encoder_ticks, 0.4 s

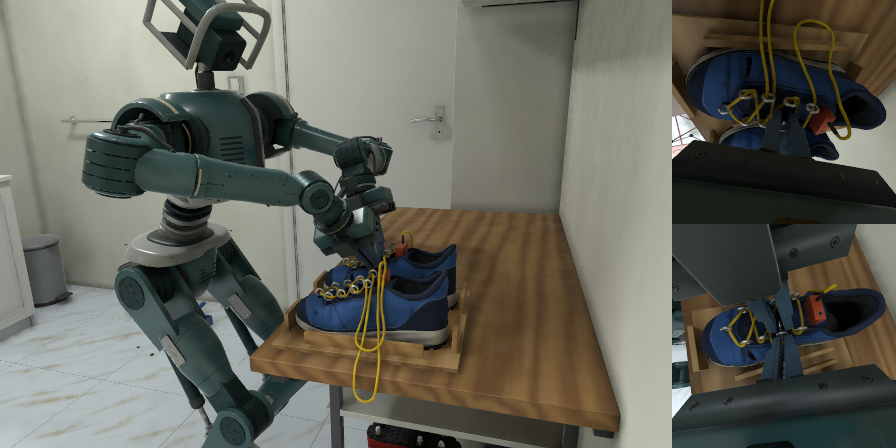R joints 95 58 -108 111 -81 35 -52, 482 -136 102, 29 60 -75, 93 1 38, 4. L joints 73 8 -78 94 55 -79 -10, 480 -102 106, 36 -31 -88, 93 1 38, 10. Torso joints 309. Base. Camera 802 -1015 435, -39 88 -27, 92 40 -3
3124,2704,816,3313,1124,2447,1459,4,2884,2141,1161,3120,2675,1146,1932,10,309,0,0,2048

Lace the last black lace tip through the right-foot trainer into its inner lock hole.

3123,2704,817,3313,1124,2448,1458,0,2883,2141,1161,3120,2673,1147,1932,5,310,0,0,2048
